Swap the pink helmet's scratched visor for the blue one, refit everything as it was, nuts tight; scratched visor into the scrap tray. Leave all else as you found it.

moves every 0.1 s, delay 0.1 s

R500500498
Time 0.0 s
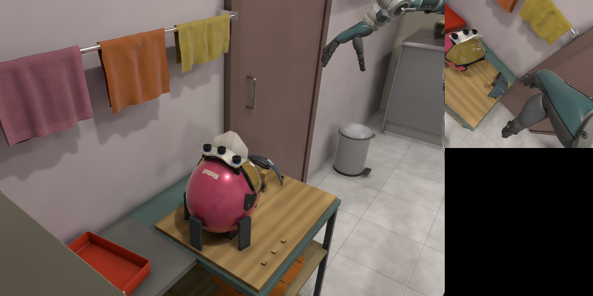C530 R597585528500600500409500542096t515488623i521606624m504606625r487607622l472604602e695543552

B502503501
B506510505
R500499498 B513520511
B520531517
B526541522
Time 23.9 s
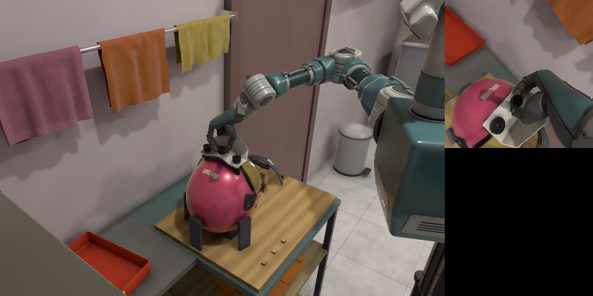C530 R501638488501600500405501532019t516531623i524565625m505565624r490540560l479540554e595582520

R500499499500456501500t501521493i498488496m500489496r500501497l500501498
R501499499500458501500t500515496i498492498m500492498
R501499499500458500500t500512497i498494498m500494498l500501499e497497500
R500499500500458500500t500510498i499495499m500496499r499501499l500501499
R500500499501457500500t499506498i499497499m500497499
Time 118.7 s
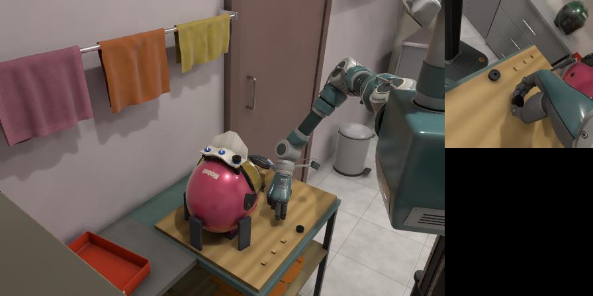C530 R555710495501600500468500405018t515531624i523562624m506566625r490543556l478542551e602591519

R501507498t500510497i500498500m500491497
hold
Rt500513496
Rt500515496i499497499m500490497
Rt500517495i499496499
Rt500509498i500498500m500495499
Rt500499500i501500500m499500500
Ri500501500m500501500
R501501499500500500500t500498500i500502500m500502500
Rt500498500i500503500m500502500
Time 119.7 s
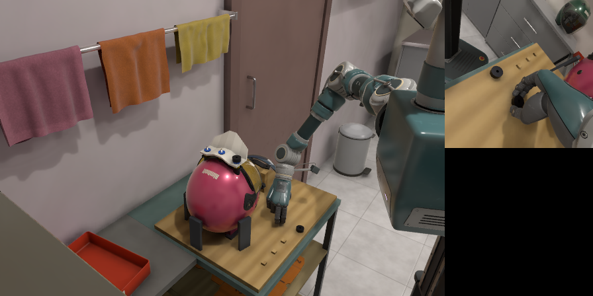C530 R555712495500600500468500405021t515529624i524563625m506567625r490543556l478542551e600594519

Rt500497500i500503500m500502500
Rt500495500i500503500m500503499
hold
Rt499494501
Ri500502500m500499500
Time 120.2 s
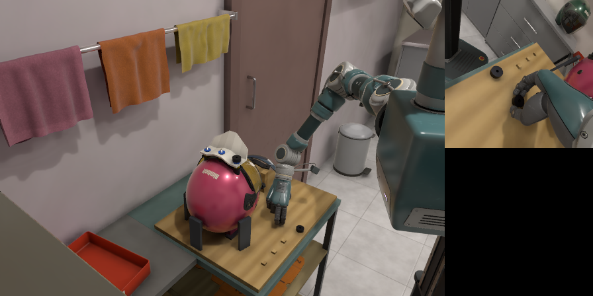C530 R555713495500600500468500405025t515528623i524566624m506571624r490543556l478542551e600594519

Rt499494501m500498500
Rt499494501
R501496500t499493501
R501489500
R501475498t500497501m500500501r500499502l500499501
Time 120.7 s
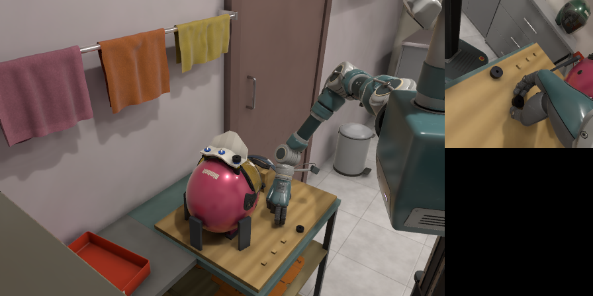C530 R555712495500600500468500405029t515525624i524568624m506570624r490543556l478542551e600594519

R500459495500501500500t501501500i500502501r500498504
R498448493500504500500r500499503l500499504
R496444489500506500500r500499507l501498506
R495444486500507500500t500501500i500501500m500501500
R494444485500507500500l500500503
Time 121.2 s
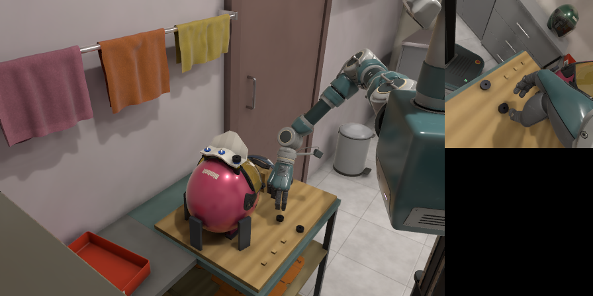C530 R554692493500600500463500407032t515523624i524570625m506570625r490541561l478540555e613584519

R494444485499508500500r500500502l500500502
R494444485499508500500
R494444485500508500500
R494444485500508500500l501500501
R491445485499509500500
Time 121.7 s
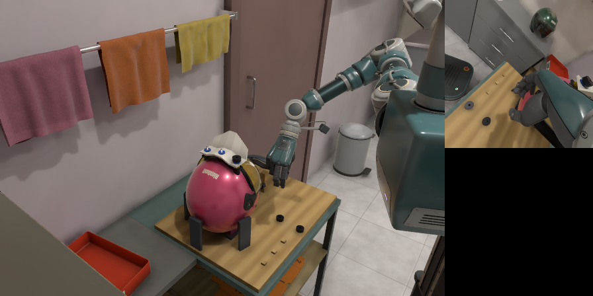C530 R550663486500600501451500413032t515523624i524570625m507571625r490540566l478539559e629575515

R487446485499510500500
R479450485499512499500e503502500
R469455486500515499500e490507505
R460464487500517500500
R455474489499518500500
